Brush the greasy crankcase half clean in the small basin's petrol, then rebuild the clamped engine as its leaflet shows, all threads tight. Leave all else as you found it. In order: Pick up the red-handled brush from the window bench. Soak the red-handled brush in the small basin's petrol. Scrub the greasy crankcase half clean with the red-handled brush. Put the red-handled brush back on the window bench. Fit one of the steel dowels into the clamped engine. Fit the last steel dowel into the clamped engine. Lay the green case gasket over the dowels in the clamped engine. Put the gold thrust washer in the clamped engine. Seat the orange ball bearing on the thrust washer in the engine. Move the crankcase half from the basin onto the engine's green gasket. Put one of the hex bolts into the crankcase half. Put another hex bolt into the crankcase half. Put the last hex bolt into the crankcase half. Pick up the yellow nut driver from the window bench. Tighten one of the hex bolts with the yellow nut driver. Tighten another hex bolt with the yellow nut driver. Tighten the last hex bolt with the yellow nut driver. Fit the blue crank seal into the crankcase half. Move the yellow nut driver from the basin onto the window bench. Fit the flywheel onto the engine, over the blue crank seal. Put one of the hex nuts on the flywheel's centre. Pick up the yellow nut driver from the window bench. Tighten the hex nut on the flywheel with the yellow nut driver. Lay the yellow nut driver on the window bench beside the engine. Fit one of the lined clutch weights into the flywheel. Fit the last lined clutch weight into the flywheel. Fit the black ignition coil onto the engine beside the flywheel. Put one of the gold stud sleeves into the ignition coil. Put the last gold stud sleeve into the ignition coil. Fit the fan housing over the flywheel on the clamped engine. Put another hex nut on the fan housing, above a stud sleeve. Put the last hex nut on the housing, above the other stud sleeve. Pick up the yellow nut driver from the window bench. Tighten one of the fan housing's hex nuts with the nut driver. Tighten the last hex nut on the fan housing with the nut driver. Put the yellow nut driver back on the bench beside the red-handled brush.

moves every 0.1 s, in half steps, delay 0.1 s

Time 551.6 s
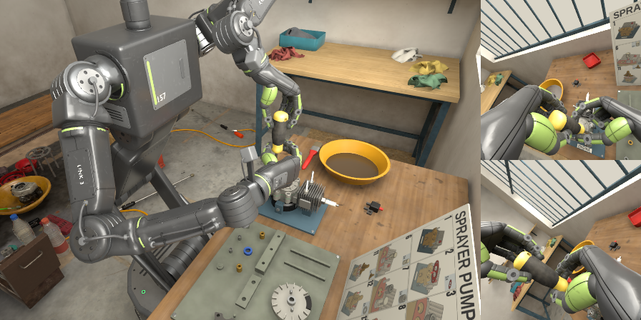C537 R523603403497504600600503503020t515529624i523564625m506565625r490543556l478541551e427623354 L522588405498600493402497482025t515472624i522431626m504433625r488438622l472437609e523518474

hold
Rt502514496i500493498m500493497
Rt500499500i500499500m500499500
Rt500498500i500502500m500502500
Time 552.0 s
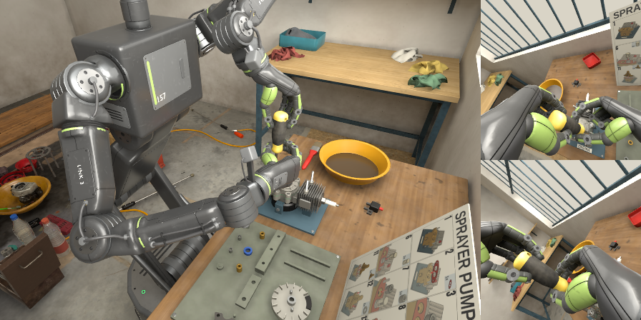C537 R523603403497504600600503503021t515529624i523564625m506565625r490543556l478541551e427623354 L522588405498600493402497482026t515472624i522431626m503433625r488438621l472437609e523518474

Rt500497500i499504500m500504500
Rt500491500i500511500m500511500r500499502l500499501
Rt501488500i500511500m500511500r500496503l501497503
Rt500492500i501507500m500507500r500499505l500498505
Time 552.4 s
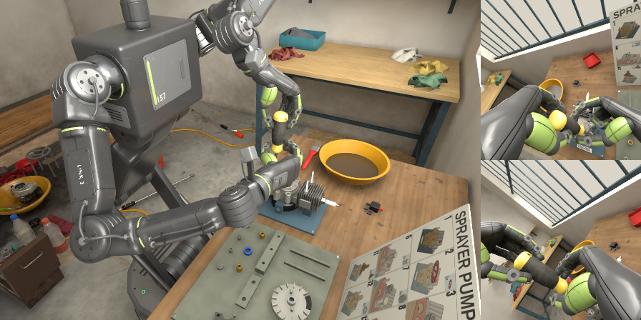C537 R523602403497504600600503503032t515523624i522570625m506570625r490543556l478541551e427623354 L522588405498600493402496482025t515472624i522431626m503433625r488438621l472437609e523518474

Rt500497500r500499503
Rr500501505l500500502
Rt500501500l501500502
hold
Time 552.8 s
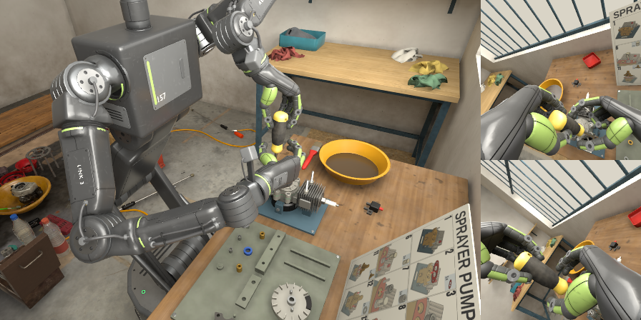C537 R523602403497504600600503503047t515515624i523577625m506577625r490541562l478539556e427623354 L522588405498600493402496482025t515472624i522431626m503433625r488438621l472437609e523518474

Rr500500502l501500502
Rl500500502
Rr500499501
Rr500499501l500500501
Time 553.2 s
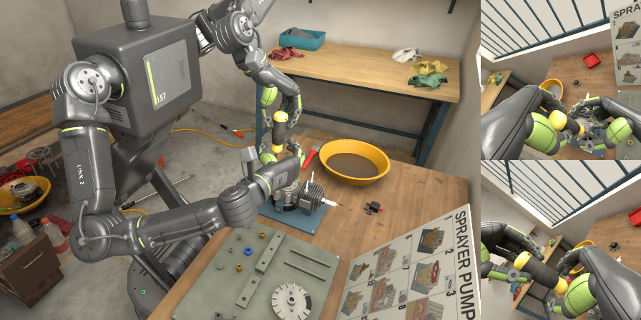C537 R523602403497504600600503503046t515516624i523577625m506577625r490541565l479539558e427623354 L522588405498600493402496482025t515472624i522431626m503433625r488438621l472437609e523518474

R499496490
R499496466e501488486
R500498444488496497500
R499502430467492491500
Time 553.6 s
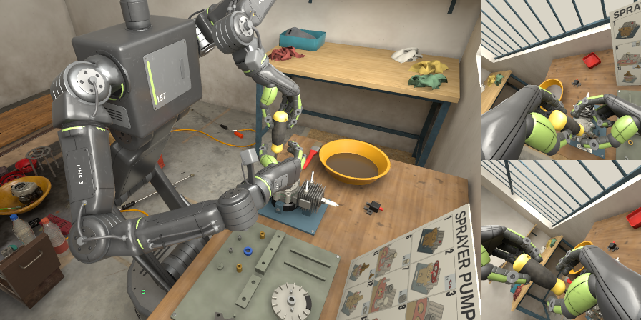C537 R523602400497504600600503503046t515516624i523577625m506577625r490540566l479539559e426622353 L522588405498600493402496482025t515472624i522431626m503433625r488438621l472437609e523518474

R497504433451488485500 Lt504474491
R495508453444486480500
R495508471442484478500
R492508477442484476500
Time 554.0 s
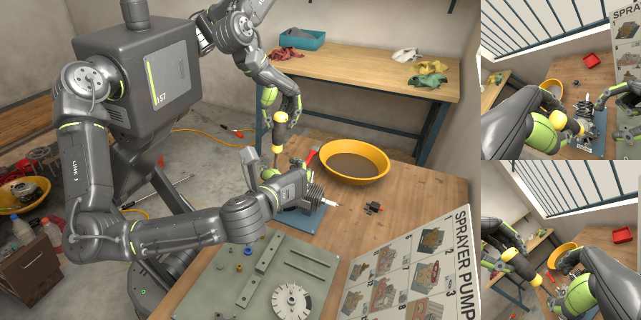C537 R522605386492537593599495511046t515516624i523577625m506577625r490540566l479539559e430613346 L522588405498600493402496482025t517473624i522431626m503434625r488438621l472437609e523519474

R490510479443486472500
R490512477445486468500
R490512477447484466500
R490512477447484466500
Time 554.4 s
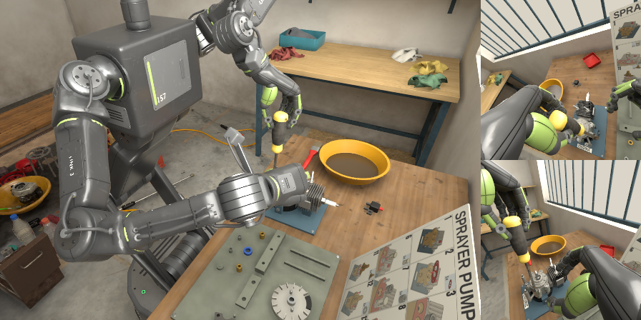C537 R521609379495574567595482526046t515516624i523577625m506577625r490540566l479539559e431607342 L522588405498600493402496482025t517473624i522431626m503434625r488438621l472437609e523518474

R490512481451486465500 Lt501473491m501509497
R490512483459488468500
R493508489472490477500
R496502498487496489500
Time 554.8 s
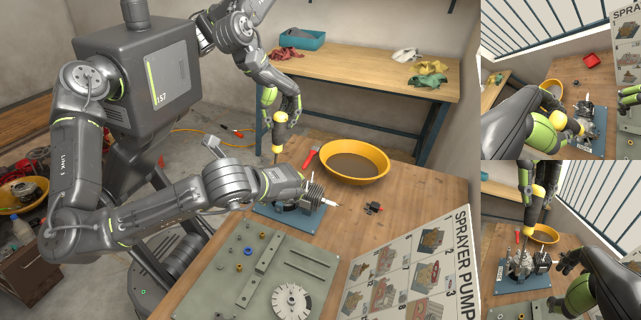C537 R520613373512593536585472544046t515516624i523577625m506577625r490540566l479539559e425605340 L522588405498600493402496482026t517473624i522431626m504434625r488438621l472437609e523518474

hold
R500498502500500500500
hold
hold
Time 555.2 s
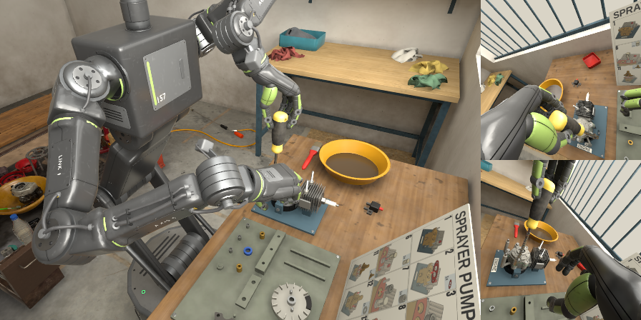C537 R519614372516594531583470547046t515516624i523577625m506577625r490540566l479539559e424605339 L522588405498600493402496482026t517473624i522431626m504434625r488438621l472437609e523519474

L500496504500522498500
L500496504500546498500
L500496504502558500500
L500496504502564498500t502469488i498523492m501510496e525508549
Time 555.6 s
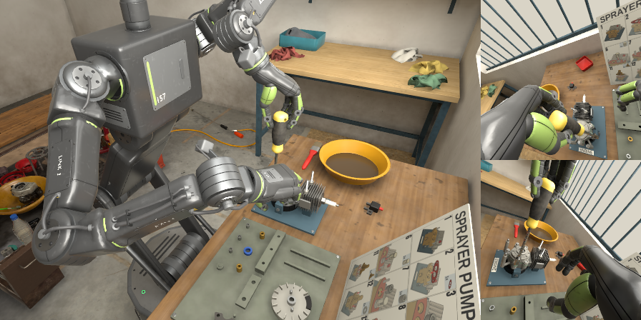C537 R519614372516594531583470547046t515516624i523577625m506577625r490540566l479539559e424605339 L522588405498600494400497499026t516473624i522431626m504434625r488438621l472437609e525519478

R500498504 L500496504500566498500t502465485i498525491m501512495
L500496504500564498500t503462483i499527490m501513495
L500496504500564498500e529522553
L500496504498564498500
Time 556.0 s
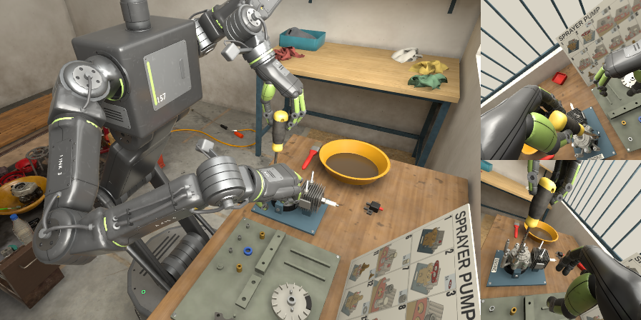C537 R519614372516594531583470547046t515516624i523577625m506577625r490540566l479539559e424606339 L522588405497600497412499547025t516473624i520431625m504434625r488438621l472437609e531522489

L500494504498564498500
L500496504500564498500
L500494504500564498500e520534538
L500494504498564500500
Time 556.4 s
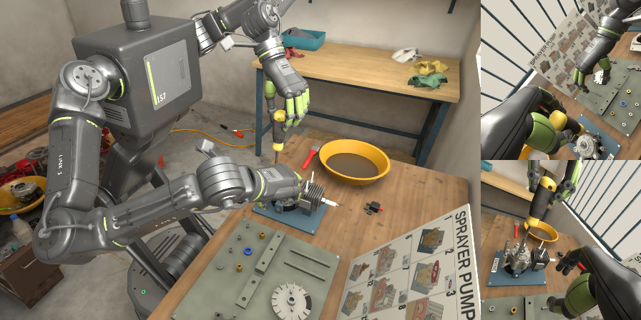C537 R519614372516594531583470547046t515516624i523577625m506577625r490540566l479539559e424605340 L522587406498600499444500583025t516472624i521431626m504434625r488438621l472437609e537529499

L498494504498564500500
L500496504498564498500
L500496504498558498500
L500496504498548498500e512532501
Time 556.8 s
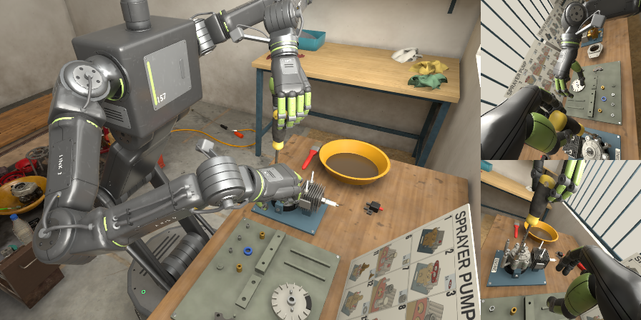C537 R519614372516594531583470547046t515516624i523577625m506577625r490540566l479539559e424606339 L523587406498600499490500600025t516472624i521431626m504434625r488438621l472437609e541538505

L500496504498530498500
hold
hold
hold
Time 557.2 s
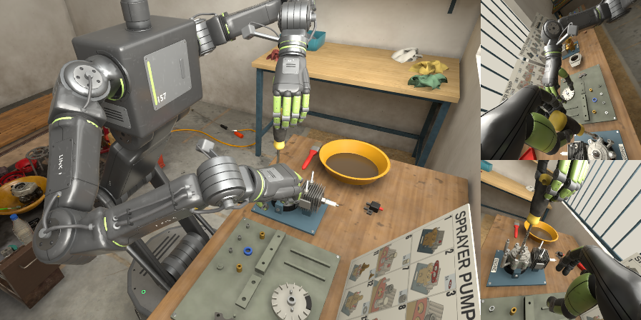C537 R520614372516594531583470547046t515516624i523577625m506577625r490540566l479539559e424605339 L523586406499600499514501599025t516472624i521431626m504434625r488438621l472437609e542542505

L500500504500480500500
L501502506500462500500
L501502508498456500500
L501504508500454500500e486464501
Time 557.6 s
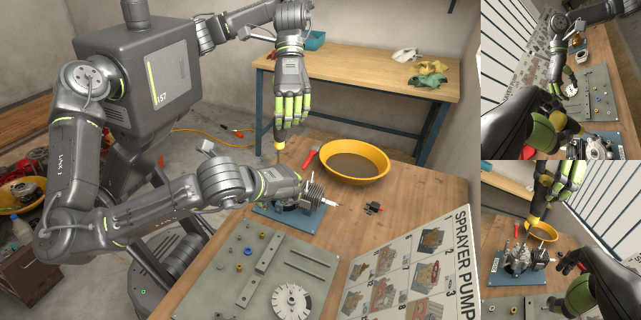C537 R519614372516594531583470547046t515516624i523577625m506577625r490540566l479539559e424605340 L523587407499600499500501600025t516472624i521431626m504434625r488438621l472437609e541540506

L501504508500454500500
L499502506500460500500
L499502506
L500502504500502498500
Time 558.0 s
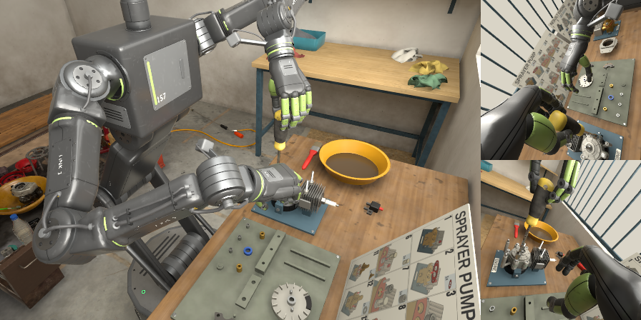C537 R519614372516594531583470547046t515516624i523577625m506577625r490540566l479539559e424605340 L524588408500600498467502594025t516472624i521431626m504434625r488438621l472437609e539533506

L500502504500512498500
L500500502500514500500
hold
L498496502498504500500
